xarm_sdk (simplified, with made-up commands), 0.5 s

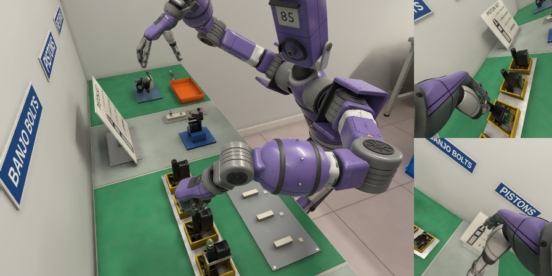R 586 -121 1182, 0 0 -100, 100 0 0, 96, tips 15 -12 123, 21 106 124, 4 106 125, -13 107 122. L 625 286 932, 0 -1 -100, -80 60 -1, 0, tips 19 -38 123, 26 -57 126, 5 -50 122, -10 -43 56. Base. Camera 733 726 1491, -26 -76 -59, -94 35 -4
right.set_servo_cartesian([586.0, -120.6, 1182.0, 179.9, 0.0, 90.0])
right.set_gripper_position(850)
right.move_thumb(14.9, -12.0, 123.1)
right.move_index(21.1, 105.6, 124.2)
right.move_middle(3.9, 106.3, 125.3)
right.move_ring(-12.5, 106.7, 121.6)
left.set_servo_cartesian([625.4, 286.4, 931.7, -179.6, -0.3, -127.0])
left.set_gripper_position(0)
left.move_thumb(18.6, -38.4, 123.3)
left.move_index(26.2, -57.1, 126.2)
left.move_middle(5.3, -49.5, 122.0)
left.move_ring(-10.3, -43.1, 56.1)
base.move(0.0, 0.0, 0.0)

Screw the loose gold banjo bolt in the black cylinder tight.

right.set_servo_cartesian([586.2, -120.6, 1182.0, 180.0, 0.0, 90.0])
left.set_servo_cartesian([625.6, 286.8, 930.7, -179.8, 0.1, -148.4])
left.move_thumb(16.4, -51.8, 118.4)
left.move_index(22.0, -45.4, 121.6)
left.move_middle(6.2, -51.3, 123.9)
left.move_ring(-10.3, -43.2, 56.1)
base.move(0.0, 0.1, 0.0)
